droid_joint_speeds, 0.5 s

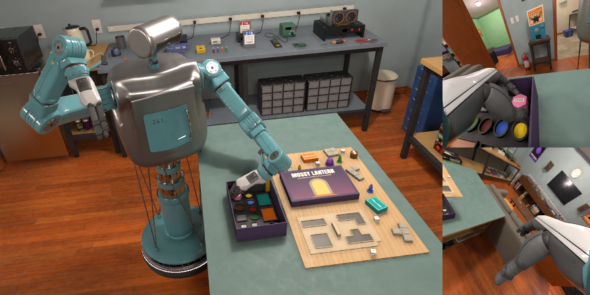R joints 114 45 -50 92 76 -115 38, 489 -287 474, 0 0 -100, 100 0 0, 96, tips 15 -12 123, 21 106 124, 4 106 125. L joints 52 20 -29 59 86 -95 -54, 492 138 31, -40 -22 -89, -19 97 -16, 23, tips 16 -20 125, 15 -72 125, 6 -44 69. Torso joints 307. Base. Camera 1437 -329 958, -76 33 -56, 44 90 -6

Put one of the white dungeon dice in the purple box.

[0.00, 0.00, 0.00, 0.00, 0.00, 0.00, 0.00, 0.00, 0.000, 0.000, 0.000, 0.000, 0.000, 0.000, 0.000, 0.000, 0.000, 0.05, 0.13, 0.12, 0.38, 0.10, -0.13, 0.40, 0.90, 0.000, -0.022, -0.004, 0.002, 0.019, -0.004, 0.000, 0.001, 0.005, 0.000, 0.000, 0.000, 0.000]
